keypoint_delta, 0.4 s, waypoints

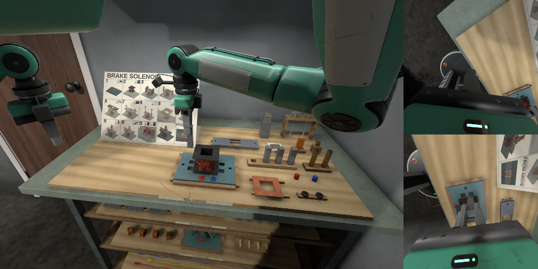R -44 282 519, 1 100 0, 13 0 99, 17. L -402 271 432, 1 100 1, 75 -1 66, 0. Base. Camera 448, 0 50 86, 100 0 0

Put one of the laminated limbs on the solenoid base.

R502557499501500518496500483 L501500499500499501500499501 B500500500
